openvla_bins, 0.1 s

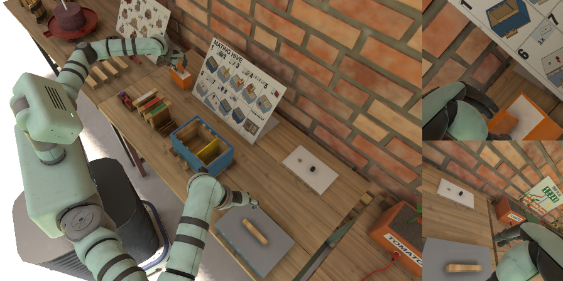R 79 197 838, 0 53 85, 100 -7 4, 81, tips 13 -10 103, 18 89 104, 3 90 105. L -153 -360 1361, 1 53 85, -76 55 -34, 34, tips 12 -16 104, 18 -63 106, 3 -63 106. Base. Camera 1071, 0 -53 -85

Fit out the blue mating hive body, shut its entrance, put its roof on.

128 128 128 128 128 128 255 128 128 128 128 128 128 128 128 128 128 128 128 128 128 128 99 128 125 128 128 131 128 128 130 128 128 128 128
